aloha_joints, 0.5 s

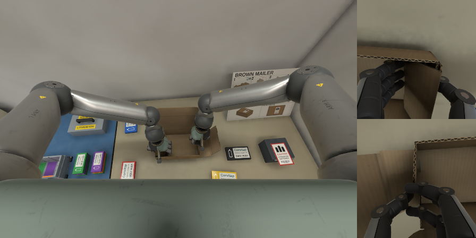R joints 76 22 -118 98 -60 -18 71, 418 -110 64, 0 -2 -100, -7 100 -2, 15, tips 0 -14 145, 23 -10 130, 0 18 147, -23 -13 129. L joints 68 24 -115 103 -60 -27 79, 367 96 45, 1 -1 -100, -5 100 -1, 48, tips 0 35 145, 23 -29 147, 0 -30 147, -23 -30 147. Torso joints 903. Base. Head 0 60. Camera 121 1 813, 50 0 -87, 0 -100 0
[1.191, 0.421, -1.999, 1.798, -1.056, -0.472, 1.378, 0.38, 0.000, 0.035, 0.145, 0.023, -0.029, 0.147, 0.000, -0.030, 0.147, -0.023, -0.030, 0.147, 1.322, 0.391, -2.064, 1.714, -1.039, -0.315, 1.236, 0.12, 0.000, -0.014, 0.145, 0.023, -0.010, 0.130, 0.000, 0.018, 0.147, -0.023, -0.013, 0.129, 0.903, 0.000, 0.000, 0.000, 0.001, 1.046]

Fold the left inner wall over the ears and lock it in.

[1.190, 0.429, -2.003, 1.809, -1.047, -0.492, 1.376, 0.25, 0.000, 0.030, 0.145, 0.023, -0.030, 0.147, 0.000, -0.030, 0.147, -0.023, -0.031, 0.146, 1.305, 0.381, -2.073, 1.691, -1.031, -0.309, 1.226, 0.12, 0.000, -0.014, 0.145, 0.023, -0.002, 0.136, 0.000, 0.019, 0.147, -0.023, -0.004, 0.136, 0.903, 0.000, 0.000, 0.000, 0.000, 1.046]
